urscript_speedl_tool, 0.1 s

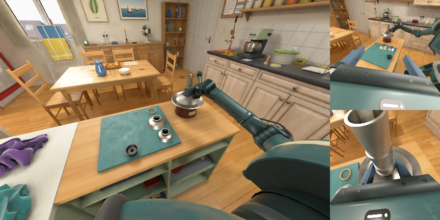R 153 353 632, -20 58 79, 96 -4 27, 56. L -459 155 89, 69 17 70, 68 17 -71, 110. Base. Head -22 38. Camera 513, 0 62 79, 100 0 0

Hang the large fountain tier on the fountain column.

speedl(in_tool([0.000, -0.003, -0.002, 0.00, 0.00, 0.00]), a=5) # right
rq_move(68) # right
speedl(in_tool([0.000, 0.000, 0.000, 0.00, 0.00, 0.00]), a=5) # left
rq_move(0) # left
set_base([0.000, 0.000, 0.00])
set_head([0.00, 0.00])
